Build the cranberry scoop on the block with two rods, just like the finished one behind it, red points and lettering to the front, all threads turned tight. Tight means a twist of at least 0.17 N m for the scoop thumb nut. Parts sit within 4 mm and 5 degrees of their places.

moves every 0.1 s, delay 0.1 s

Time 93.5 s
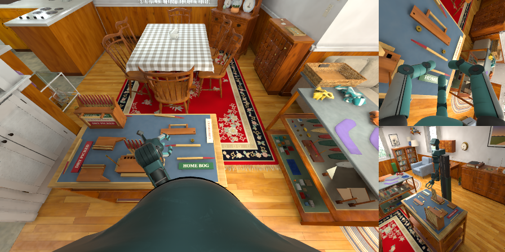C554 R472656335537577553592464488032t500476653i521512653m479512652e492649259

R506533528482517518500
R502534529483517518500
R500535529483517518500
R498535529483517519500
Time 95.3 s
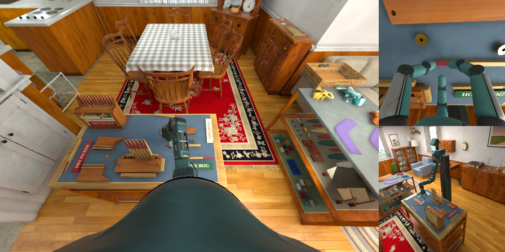C554 R471693356500600495587497450032t500476653i521512653m479512652e495640285

R500508502
R500515503
R500517502
R500516500
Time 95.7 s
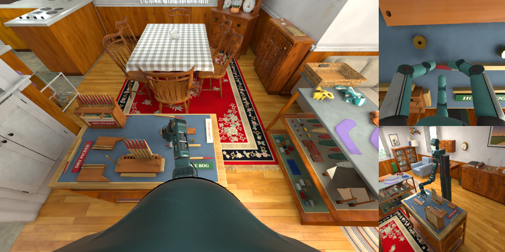C554 R471698357500600495587497451032t500476653i521512653m479512652e495639286

R500510500
hold
hold
Rt500503500i498499500m502499500
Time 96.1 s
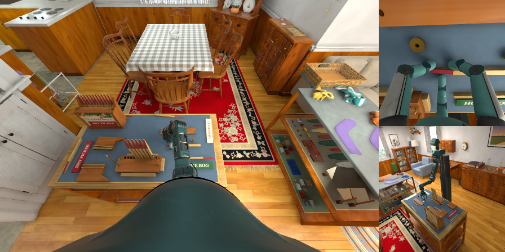C554 R471700358500600495587498450032t500476653i521512652m479512652e495639286

Rt500505500i496498500m504497500
Rt500505500
Rt500506500i496497500m505497500
Rt500506499i496497500m505497500
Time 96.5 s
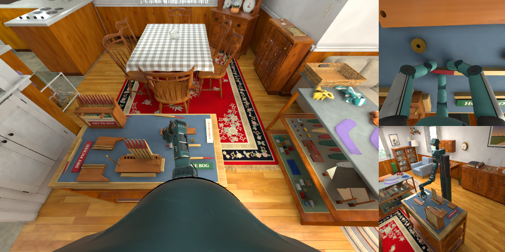C554 R471700358500600495587498451024t500479653i517510653m483510653e495639286

Rt500507499i496497500m505497500
Rt500507499i495497500m505497500
Rt500501500i495497500m501500500
Ri495497500
